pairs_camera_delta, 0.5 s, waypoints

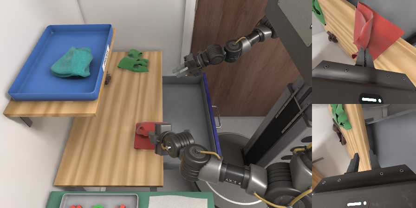R 108 -158 1056, -81 35 48, 59 51 63, 30. L -16 127 837, -44 0 90, -1 100 0, 3. Base. Camera 1557, -2 -61 -79

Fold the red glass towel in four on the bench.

R: position x=+0 y=+0 z=+0 | L: position x=+0 y=+33 z=+7 rotation rx=+3.8 ry=+0.0 rz=+0.0 grip=-1 | base forward=+0 left=+0 turn_left=+0.0
